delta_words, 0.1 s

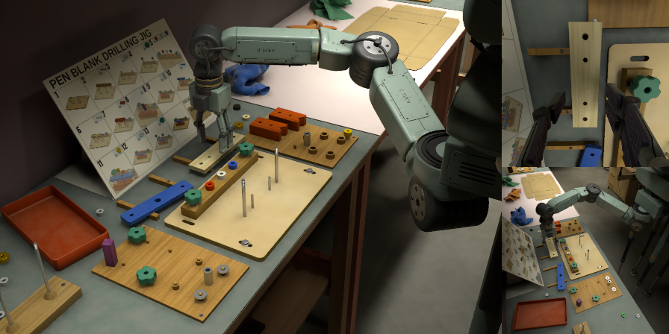R -112 757 1247, 0 100 0, 85 0 -53, 58. Base. Camera 1668, -2 56 83, 100 3 0

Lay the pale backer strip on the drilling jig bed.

R down 20
